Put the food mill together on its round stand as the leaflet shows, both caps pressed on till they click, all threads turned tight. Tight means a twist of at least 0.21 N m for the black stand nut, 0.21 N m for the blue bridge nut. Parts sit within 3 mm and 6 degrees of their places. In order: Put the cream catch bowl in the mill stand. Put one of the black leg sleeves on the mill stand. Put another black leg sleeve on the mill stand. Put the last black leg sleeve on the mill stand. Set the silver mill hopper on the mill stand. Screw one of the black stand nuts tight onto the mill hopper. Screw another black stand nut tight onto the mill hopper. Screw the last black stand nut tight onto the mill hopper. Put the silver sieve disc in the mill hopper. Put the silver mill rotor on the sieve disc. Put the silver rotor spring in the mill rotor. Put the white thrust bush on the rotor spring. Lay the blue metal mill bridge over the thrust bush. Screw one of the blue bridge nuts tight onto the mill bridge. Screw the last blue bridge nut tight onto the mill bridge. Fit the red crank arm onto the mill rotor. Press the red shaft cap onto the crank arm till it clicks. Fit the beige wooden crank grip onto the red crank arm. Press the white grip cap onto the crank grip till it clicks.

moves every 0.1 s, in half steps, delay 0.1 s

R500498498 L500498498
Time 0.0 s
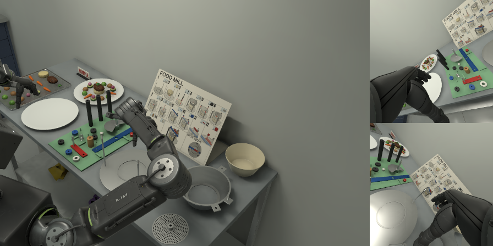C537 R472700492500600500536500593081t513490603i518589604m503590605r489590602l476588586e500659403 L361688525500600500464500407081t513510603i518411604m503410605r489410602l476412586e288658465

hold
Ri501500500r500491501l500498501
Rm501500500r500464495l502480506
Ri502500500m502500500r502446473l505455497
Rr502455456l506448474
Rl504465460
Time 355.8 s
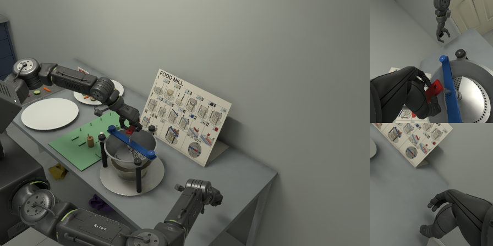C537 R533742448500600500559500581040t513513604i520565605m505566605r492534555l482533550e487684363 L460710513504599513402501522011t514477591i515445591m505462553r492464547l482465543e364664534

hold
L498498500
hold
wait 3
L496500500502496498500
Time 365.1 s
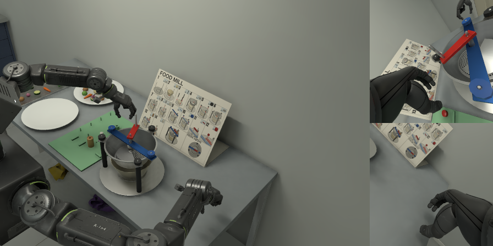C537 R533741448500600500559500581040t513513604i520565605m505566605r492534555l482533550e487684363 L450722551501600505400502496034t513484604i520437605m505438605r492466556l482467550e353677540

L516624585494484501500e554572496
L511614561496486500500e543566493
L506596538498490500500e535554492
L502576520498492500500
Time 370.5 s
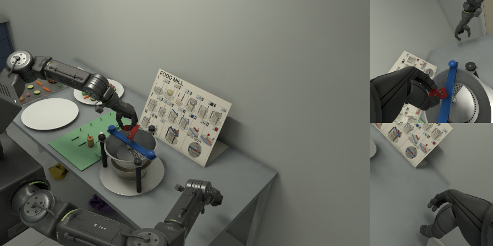C537 R533742448500600500559500581040t513513604i520565605m505566605r492534555l482533550e487683363 L458704509499600500401499485014t513475604i520449605m505447605r492465547l482465543e364656530

L506516499
hold
L498504500
hold
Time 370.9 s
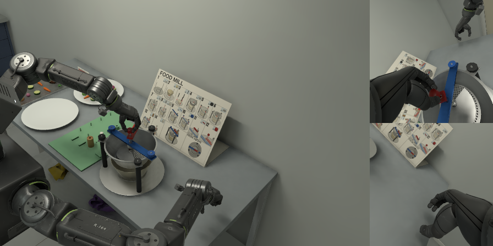C537 R533741448500600500559500581040t513513604i520565605m505566605r492534555l482533550e487683363 L459706508500600500401500485014t513475604i520449605m505447605r492465547l482465543e365657530

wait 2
L496500498
L496502498502500498500
L496506496504500498500
L498508496504500498500
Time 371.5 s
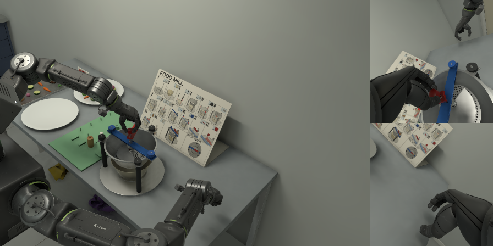C537 R533741448500600500559500581040t513513604i520565605m505566605r492534555l482533550e487683363 L460706508500600500401500485014t513475604i520449605m505447605r492465547l482465543e365657530

L498510498t499489497i500504499r500499499
L498512500
L496514500
L496514500
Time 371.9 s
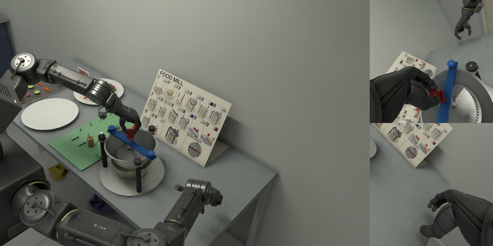C537 R533742448500600500559500581040t513513604i520565605m505566605r492534555l482533550e487683363 L460708508501600502401501485014t513475604i520450605m505447605r492464547l482465543e365658530

L496514500
hold
hold
hold
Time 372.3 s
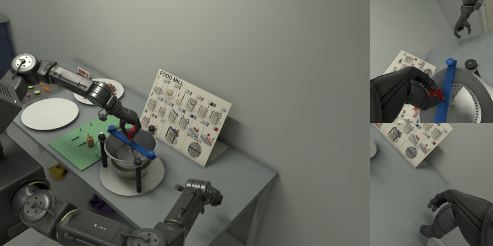C537 R533741448500600500559500581040t513513604i520565605m505566605r492534555l482533550e487683363 L460710508501600502401501485014t512475604i520450605m505447605r492464547l482465543e365658531

Lt500491498i499502499m500506498
Lt500497499i500501499m500502499
Lt500501500i500499500m500499500
Lt500501500i500499500m500499500
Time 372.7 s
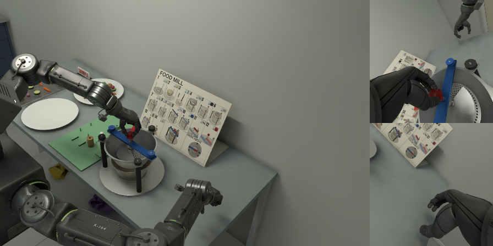C537 R533741448500600500559500581040t513513604i520565605m505566605r492534555l482533550e487683363 L460710508501600502401501485016t512476605i520449605m505447605r492464547l482465543e365658531

Lt500502500i500498500m500498500
Lt500502500i500497500m500497500
Lt500504500i500496500m500496500
Lt500503500i500494500m500497500r500500501l500500501
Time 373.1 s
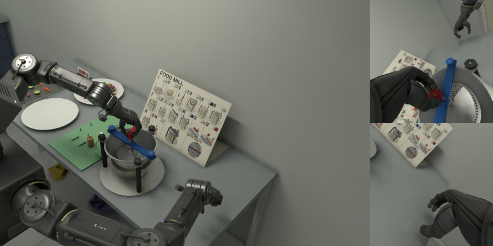C537 R533742448500600500559500581040t513513604i520565605m505566605r492534555l482533550e487683363 L460710508501600502401501485020t512478605i520447605m505444605r492464547l482465543e365659531

Lt500501500r500501503l500501503
Ll501503504
Lr500502505l500501503
L496492498r500500504
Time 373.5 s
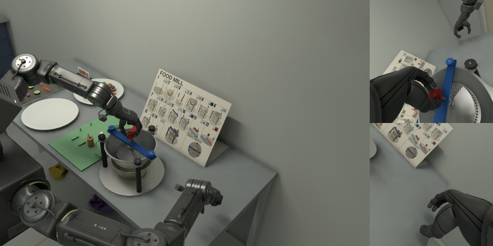C537 R533741448500600500559500581040t513513604i520565605m505566605r492534555l482533550e487683363 L460710508501600502401501485026t512480605i520442605m505442605r492465550l482467546e365659531

L496486498r500500503l500500501
L496476500498500500500r500500503l500500501
L494472505496500500500r500500502l500500501
L494476505l500500501
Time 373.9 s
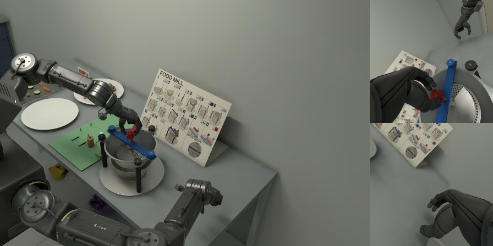C537 R533741448500600500559500581040t513513604i520565605m505566605r492534555l482533550e487683363 L460708508501600501401501485026t512480605i520442605m505442605r492466554l482467547e365658531

L494484505r500500501l500500501
Lr500501501l500500501
Ll501501502
hold
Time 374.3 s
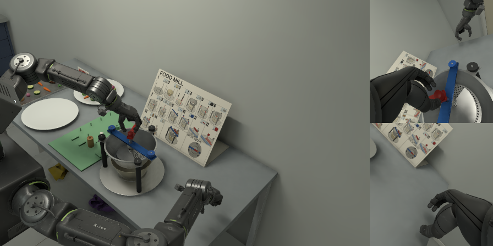C537 R533742448500600500559500581040t513513604i520565605m505566605r492534555l482533550e487683363 L459706509501600500401501485026t512480605i520442605m505442605r492466556l482468550e364658531

hold
Lt500494500i500504500m500505500
hold
Lm500505500
Lt500495500i500504500m500505500
Lt500495500i500504500m500505500
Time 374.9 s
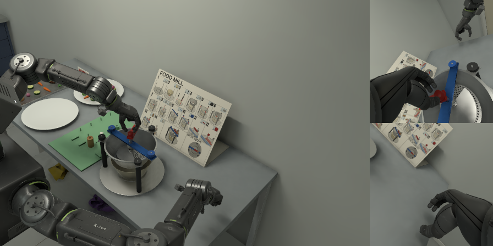C537 R533741448500600500559500581040t513513604i520565605m505566605r492534555l482533550e487683363 L459706509501600500401501485016t512474605i520445605m505447605r492466556l482468550e364658531

Lt500495500i500504500m500505500
Lt500495500i499504500m500505500
Lt500495500i499504500m500505500
Lt500495500i500504500m500505500
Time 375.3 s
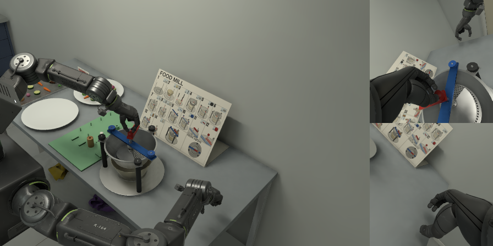C537 R533741448500600500559500581040t513513604i520565605m505566605r492534555l482533550e487683363 L459706509501600500401501485004t512468605i520450605m505453605r492466556l482468550e364658531

Lt500495500i500504500m500505500
L496500498500500502500i500504500
L496504498i500505500
L498506498t500495499i500501500m500503499
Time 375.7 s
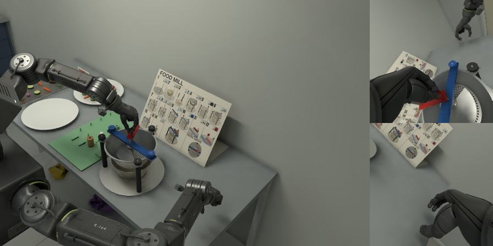C537 R533741448500600500559500581040t513513604i520565605m505566605r492534555l482533550e487683363 L459706509500600500401500485000t513465605i520455605m506457606r492466556l482468550e365658531

L498508500t500495498i500501499m500503498r500500499l500499499
L496508500r500500498
L496510500
L496512500t501489497i499503499m499505498l500500499
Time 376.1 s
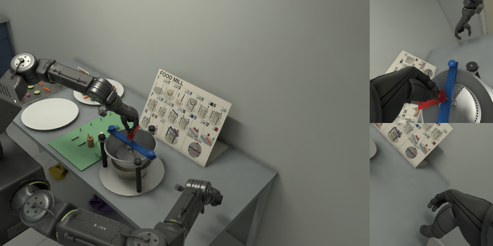C537 R533741448500600500559500581040t513513604i520565605m505566605r492534555l482533550e487683363 L459707509500600500401500485000t513464605i520456605m506458605r492466555l482467549e365658531

L496514500r500499498
L498516500l500500499
L498518500l500500499
L498520502e504502500
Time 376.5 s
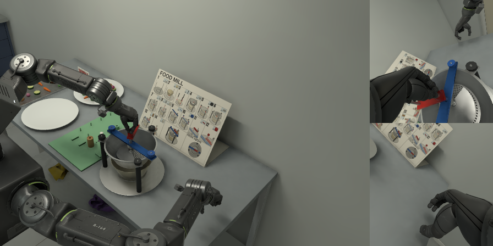C537 R533741448500600500559500581040t513513604i520565605m505566605r492534555l482533550e487683363 L459707508500600500401500485000t513463605i520455605m505459604r492466553l482467548e365658531

Lr500500499
L496522504
L498522504
L498524504
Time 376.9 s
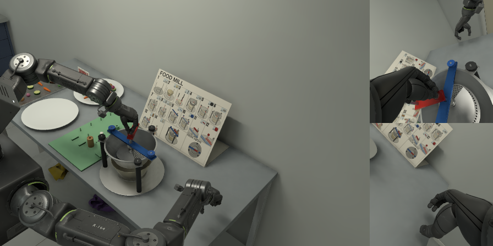C537 R533741448500600500559500581040t513513604i520565605m505566605r492534555l482533550e487683363 L459707508500600500401500485000t513464605i520455605m505460604r492466552l482467547e365658530

L498526504
hold
L498520504
L498516504
L498510504
L496506504
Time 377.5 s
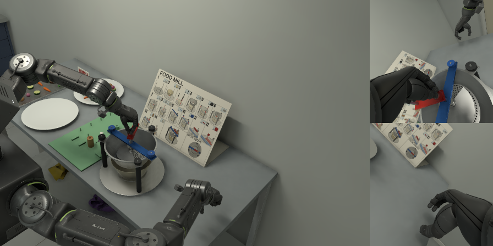C537 R533741448500600500559500581040t513513604i520565605m505566605r492534555l482533550e487683364 L459707508500600500401500485000t513464605i520455605m505460604r492466552l482467547e365658530

L496500502
L496498500
L496496500
hold
